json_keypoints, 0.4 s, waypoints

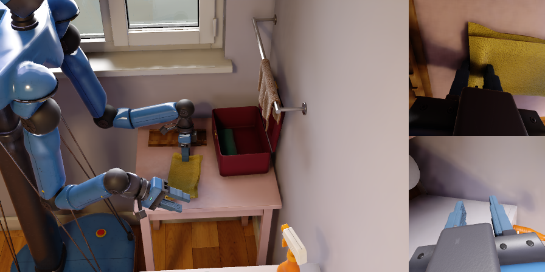R 477 -315 251, 87 1 -50, 50 0 87, 42. L 492 146 17, -1 -15 -99, -10 -98 15, 28. Base. Camera 495 -1392 1468, 4 75 -66, 100 -5 0
{"right": {"points": [372.8, -315.7, 310.9, 461.1, -314.5, 223.8, 492.3, -314.5, 277.9]}, "left": {"points": [494.1, 164.4, 136.0, 490.0, 122.5, 21.2, 494.9, 169.4, 13.8]}, "base": [0.0, 0.0, 0.000]}

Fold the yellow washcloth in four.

{"right": {"points": [373.1, -315.7, 310.8, 461.4, -314.6, 223.8, 492.6, -314.5, 277.9]}, "left": {"points": [493.3, 160.1, 134.8, 489.8, 124.8, 18.9, 493.2, 158.1, 13.6]}, "base": [-0.1, 0.0, 0.000]}
